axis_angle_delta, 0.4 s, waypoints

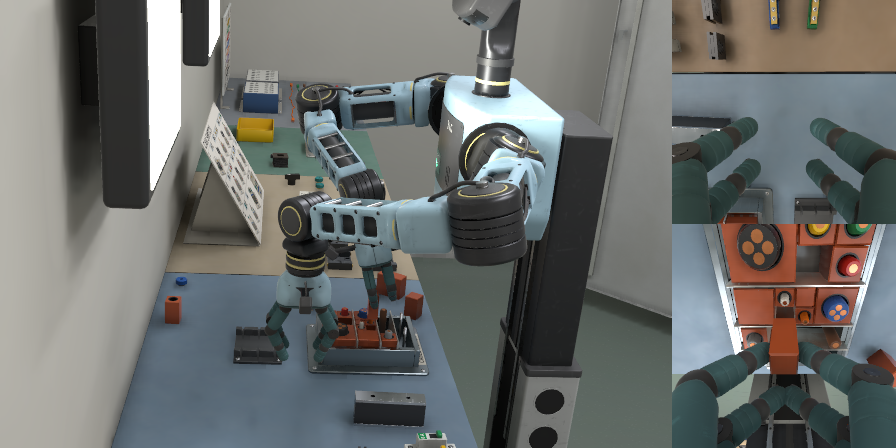R 216 11 1004, -26 1 -97, 0 -100 -1, 13, tips 19 -14 130, 19 15 131, -19 6 128, -19 -5 127. L 380 296 1050, 0 0 -100, 100 -1 0, 38, tips 19 27 131, 19 -27 132, -19 -27 131, -19 26 131. Base. Camera 436 1490 1722, -8 -93 -36, -100 6 6

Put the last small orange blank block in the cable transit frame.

right position: 0.1 -0.1 -1.0; rotation: 0.95 0.29 0.09 0.6; gripper: 0.0; thumb: 0.0 1.5 -0.6; index: 0.0 -2.4 -1.1; middle: 0.0 -1.3 -0.6; ring: 0.0 1.3 -0.6
left rotation: 0.99 -0.05 -0.14 0.1; gripper: 3.8; thumb: 0.0 0.0 0.0; index: 0.0 0.0 0.0; middle: 0.0 0.0 0.0; ring: 0.0 0.0 0.0
base: 0.0 0.0 0.0
